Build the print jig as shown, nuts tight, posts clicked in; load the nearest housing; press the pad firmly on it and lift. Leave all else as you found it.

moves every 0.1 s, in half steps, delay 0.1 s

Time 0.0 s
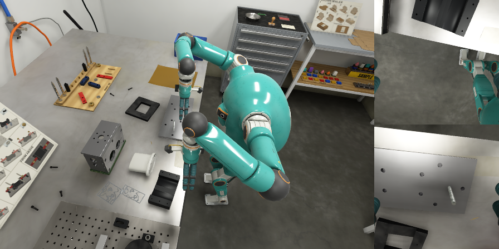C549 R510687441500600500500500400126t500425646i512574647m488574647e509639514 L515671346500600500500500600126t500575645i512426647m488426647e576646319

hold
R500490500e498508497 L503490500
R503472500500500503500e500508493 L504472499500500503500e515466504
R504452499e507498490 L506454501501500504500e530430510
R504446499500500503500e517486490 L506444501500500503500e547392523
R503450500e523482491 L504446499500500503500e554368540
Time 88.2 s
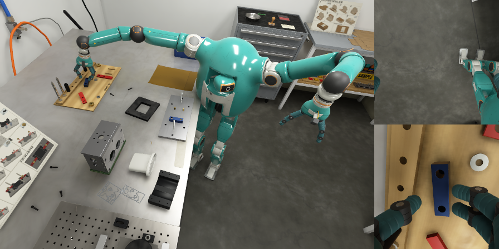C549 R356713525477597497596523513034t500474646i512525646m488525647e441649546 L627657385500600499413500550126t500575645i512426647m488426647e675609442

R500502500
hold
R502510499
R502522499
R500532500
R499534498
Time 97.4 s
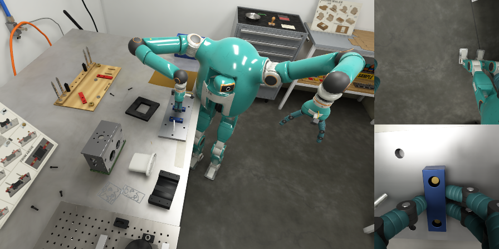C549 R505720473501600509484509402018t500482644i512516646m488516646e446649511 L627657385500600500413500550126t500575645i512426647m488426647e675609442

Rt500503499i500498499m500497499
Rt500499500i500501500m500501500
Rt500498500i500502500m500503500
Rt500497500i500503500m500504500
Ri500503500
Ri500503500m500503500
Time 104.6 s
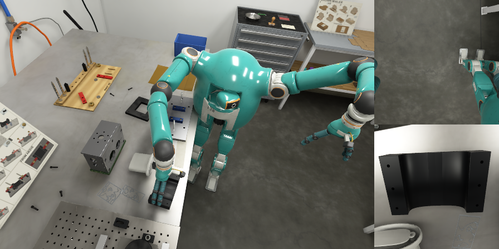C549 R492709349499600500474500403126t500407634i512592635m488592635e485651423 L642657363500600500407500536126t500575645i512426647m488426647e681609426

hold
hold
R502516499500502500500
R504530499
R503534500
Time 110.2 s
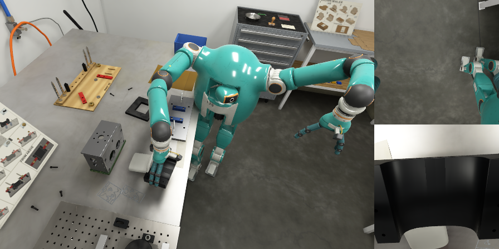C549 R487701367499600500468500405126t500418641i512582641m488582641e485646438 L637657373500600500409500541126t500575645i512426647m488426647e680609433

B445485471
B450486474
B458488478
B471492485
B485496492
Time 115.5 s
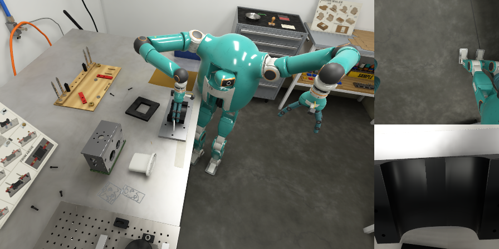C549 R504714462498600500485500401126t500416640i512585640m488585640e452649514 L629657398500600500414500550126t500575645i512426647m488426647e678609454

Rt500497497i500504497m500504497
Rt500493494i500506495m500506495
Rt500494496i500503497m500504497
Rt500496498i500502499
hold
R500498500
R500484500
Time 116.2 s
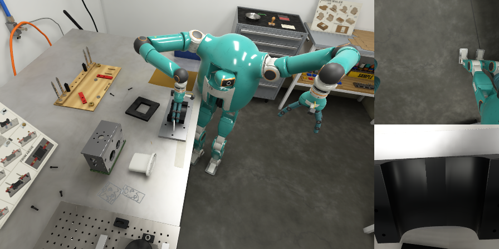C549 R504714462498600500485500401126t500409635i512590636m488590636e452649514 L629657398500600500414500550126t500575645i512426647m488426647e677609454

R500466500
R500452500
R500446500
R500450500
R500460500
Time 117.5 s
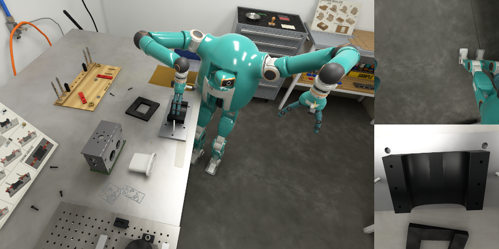C549 R504699462498600500485500401126t500409635i512590637m488590636e453641515 L629657398500600500414500550126t500575645i512426647m488426647e678609454

Rt500514508i500486508m500486508
Rt500510506m500490506
hold
hold
hold
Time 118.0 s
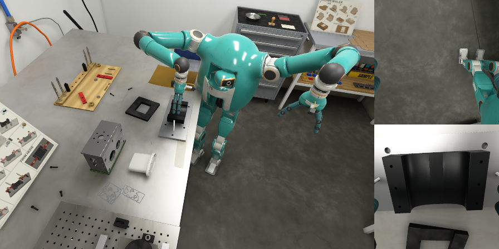C549 R504699462498600500485500401126t500424645i512575646m488575646e453641515 L629657398500600500414500550126t500575645i512426647m488426647e678609454

R475500506495512504500t500504500i500495500m500495500
R447500512491522504500t500512500i500487500m500487500e479490553
R421500521485532506500i500488500m500488500e472488577
R405502526484540509500t500510500i500488500m500489500e472490587
R400504526483542510500t500507500i500488500m500489500
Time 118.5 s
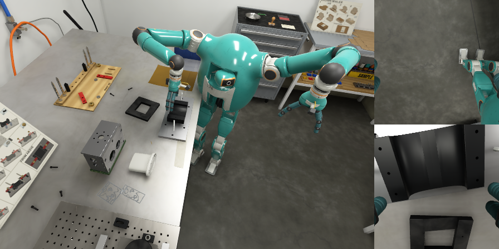C549 R493699464494600494471493405111t500435646i512563647m488563647e449640525 L629657398500600499414500550126t500575645i512426647m488426647e677609454

R399500525483542510500t500506500i500488500m500488500
R399500525483542510500t500505499i500488500m500488500
R401502523482542509500t500506499i500488500m500488500
R401502523478540507500t500508500i500488500m500488500
R398502523476540505500t500509500i500488500m500488500
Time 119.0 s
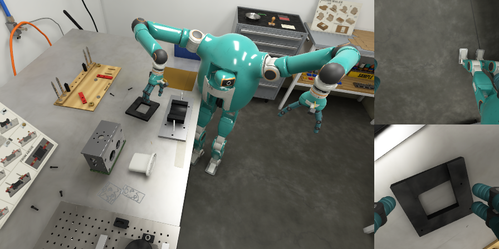C549 R465700471481597483437475426084t500445646i512546647m488547647e445639548 L629657398500600500414500550126t500575645i512426647m488426647e677609454

R399502525475540503500t500509500i500488500m500488500
R399502525474540502500t500509500i500488500m500488500
R399502525474540502500t500509500i500495500m500494500
R399502525474538502500t500510500i500495500m500495500
R399502525474538502500t500512500i500497500m500496500
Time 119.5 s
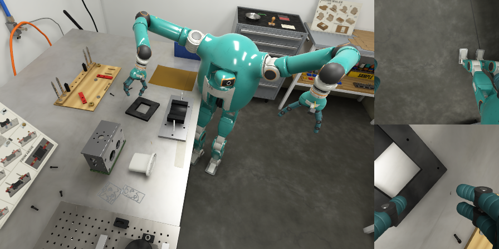C549 R437700478469590470417459463055t500458646i512529647m488530647e447638568 L629657398500600500414500550126t500575645i512426647m488426647e677609454

R399502525473538500500t500512500i500497500
R399502525470536500500t500507499i500493499m500492499
R399502525468534496500t500503500i500499500m500499500
R399502525466534495500t500502500
R396502524466534495500
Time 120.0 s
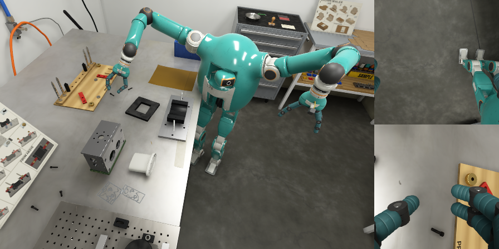C549 R409700485458581459410456505035t500472645i512524646m488524646e451636579 L629657398500600500414500550126t500575645i512426647m488426647e677609454

R396502524466534495500
R399502525466534495500
R401504523466532495500
R399504522465530493500
R398504523461528491500e489518481
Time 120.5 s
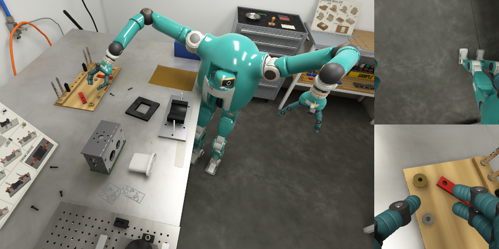C549 R381701491447569450416469545036t500473645i512526647m488526647e450638580 L629657398500600500414500550126t500575645i512426647m488426647e677609454

R399502525461526491500e487520475
R402500522463524490500e485536473
R404502521464522492500e483558473
R403502524464522492500
R403506524463524490500
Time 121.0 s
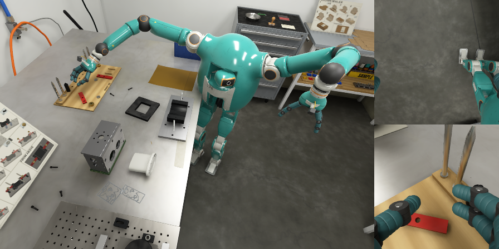C549 R353700497440555442429496570036t500473645i512526647m488526647e446647573 L629657398500600499414500550126t500575645i512426647m488426647e677609454

R426518517471518491500
R457536509485512496500
R482530503493506500500
R496512501
hold
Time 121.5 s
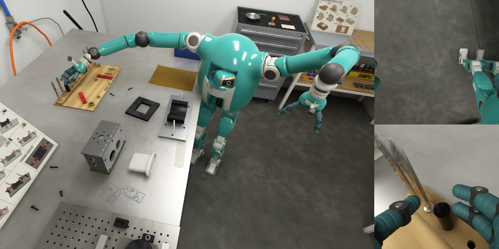C549 R337706502435546440439516578036t500473645i512526647m488526647e444665562 L629657397500600500414500550126t500575645i512426647m488426647e677609454

hold
hold
hold
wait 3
R500516500499500498500
R500530500
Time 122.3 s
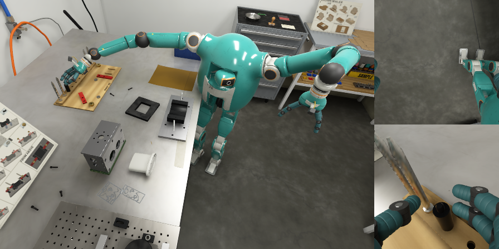C549 R337706502434545440439516578036t500473645i512526647m488526647e444666563 L629657398500600500414500550126t500575645i512426647m488426647e677608454

R502536499
R500530500500502500500
R500520500
hold
hold
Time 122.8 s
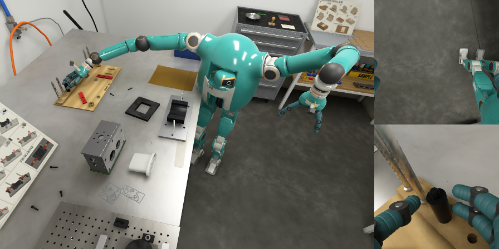C549 R337713502434546440440517578036t500473645i512526647m488526647e444671560 L629657398500600500414500550126t500575645i512426647m488426647e677609454

hold
Rt500505500i500495500m500495500
hold
R500500500t500505500i500495500m500495500
Rt500505500i500495500m500495500
Rt500505500i500495500m500495500
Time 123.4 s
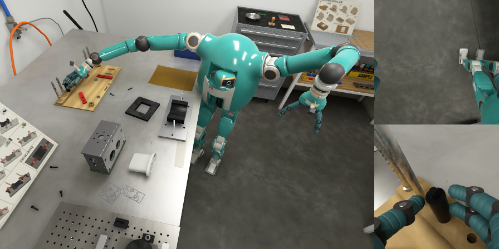C549 R337713502434546440440517578026t500478645i512521647m488521647e444671560 L629657398500600500414500550126t500575645i512426647m488426647e677609454

Rt500505500i500495500m500500499
Rt500501500i500495500
Rt500499500i500495500
Rt500502499i500499499m500498499
Rt500508497i500497498m500495499
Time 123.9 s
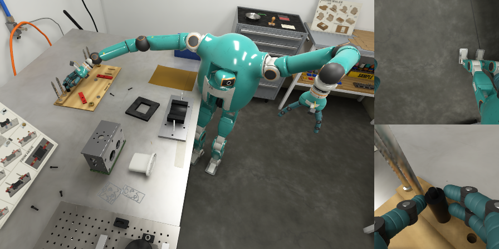C549 R337713502434546440440517578020t500480646i512515647m488521646e444671560 L629657398500600500414500550126t500575645i512426647m488426647e677608454

Rt500512496i500495497m500492498
Ri500493498
Rt500509497i500493498
hold
Ri500492497m500492498
Rt500509497
hold
R500494500
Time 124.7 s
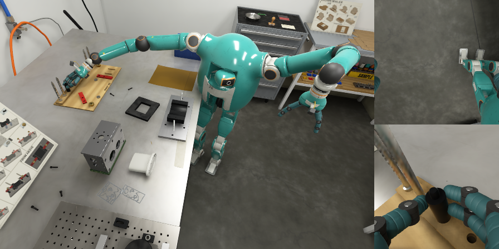C549 R337713502434546440440517578017t500483645i512515646m488519646e444671560 L629657398500600500414500550126t500575645i512426647m488426647e677608454

R500484500t500510496
R500470500
R500460500
R500466500
hold
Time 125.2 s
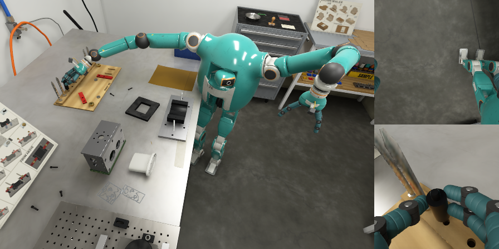C549 R337707502434546440440517578016t500484645i512515646m488519646e444667562 L629657398500600499414500550126t500575645i512426647m488426647e677609454

hold
R500500500
hold
R514494495500496500500
R538490484500492500500
R564484473500488500500
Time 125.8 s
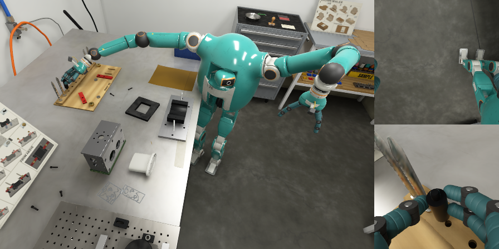C549 R338706501435546439439517578016t500484645i512515646m488519646e444665564 L629657398500600500414500550126t500575645i512426647m488426647e677609454

R584482463502484499500
R595480457502482499500
R598480455502482499500
R600480454503480500500
R599480452503480500500
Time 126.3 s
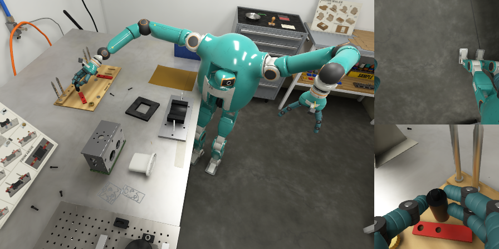C549 R360701491444547431429516569016t500484645i512515646m488519646e447650576 L629657398500600500414500550126t500575645i512426647m488426647e677608454

R588484458502482499500
R570486466502486499500
R555492474502490499500
R551490475500490500500
R549492476500490500500
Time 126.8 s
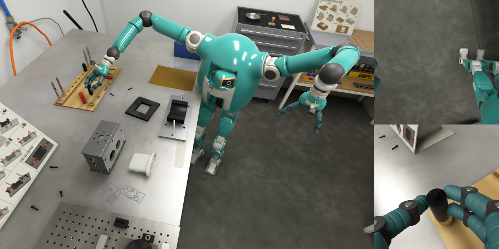C549 R382698481455548425420516558016t500484645i512515646m488519646e450640579 L629657398500600500414500550126t500575645i512426647m488426647e677608454

R548494477503492500500
R545494480503494500500
R543496481500496500500 Le502498499
R545492480498494501500
R561484472500490503500
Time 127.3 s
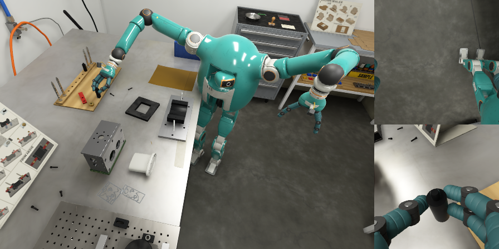C549 R394697475462550422415516551016t500484645i512515646m488519646e450638579 L629658397501600500414500550126t500575645i512426647m488426647e678611453

R587504463503486500500
R597492453500482500500t500509497m500492497
R600492454502480499500
R601494455503480500500
R601496455501480502500
